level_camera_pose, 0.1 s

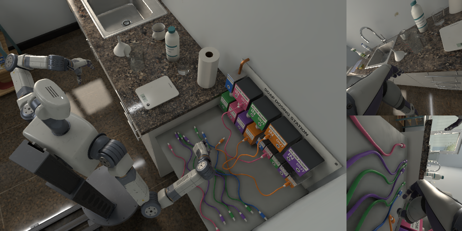R 128 1323 553, 54 64 55, -72 0 70, 16, tips 15 25 124, 15 69 125, 7 44 74, -10 40 66, -22 39 60. L -527 1104 903, 0 100 0, -46 0 -89, 96, tips 15 12 123, 21 -106 124, 4 -106 125, -13 -107 122, -28 -104 102. Base. Camera 1375, -4 87 50, 100 4 0
R532831388554564555428500570016t500500500i500500500m500500500r500500500l500500500 L368776476500600500454500411096t500500500i500500500m500500500r500500500l500500500 B500500500

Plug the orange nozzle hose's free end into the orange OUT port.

R545833396554564555428500570017
